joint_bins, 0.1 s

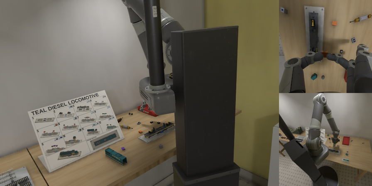R joints -31 43 -29 137 -94 -28 93, 397 35 104, -3 7 -100, 90 43 0, 8, tips 0 -19 159, 30 107 171, 0 13 161, -30 97 175. Torso joints 962. Base. Camera -765 371 596, 94 -20 -29, -23 -97 -9

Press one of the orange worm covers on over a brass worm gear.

138 131 127 130 134 123 114 0 128 128 128 128 128 128 128 128 128 128 128 128 128 128 128 128
